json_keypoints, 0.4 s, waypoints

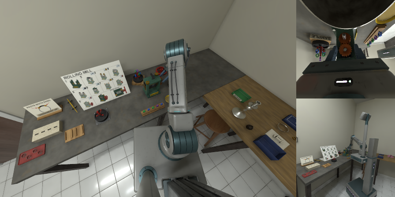R 585 -24 929, -25 66 -71, -94 -35 0, 53. Base. Camera -7 144 1566, 53 -4 -85, -8 -100 0
{"arm": {"points": [614.7, -103.2, 1014.5, 618.9, -11.2, 929.2, 550.3, -37.1, 929.4]}, "base": [0.0, 0.0, 0.000]}

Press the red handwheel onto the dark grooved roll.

{"arm": {"points": [618.8, -106.4, 1021.0, 622.7, -14.5, 935.7, 554.2, -40.6, 935.9]}}
